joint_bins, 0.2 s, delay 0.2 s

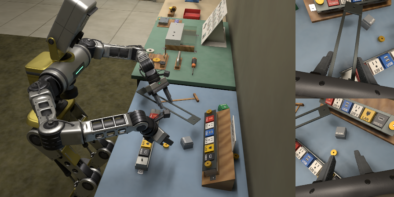R joints 98 54 -96 86 -71 53 -23, 579 -212 947, 41 50 -77, 77 -64 0, 47. L joints 70 36 -66 110 -126 75 39, 525 67 914, 56 -31 -77, -49 -87 0, 57. Torso joints 323. Base. Camera 705 -1039 1747, -19 79 -58, 97 25 1

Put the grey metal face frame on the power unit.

128 128 128 128 128 128 128 108 132 99 125 94 169 122 52 71 128 128 128 128
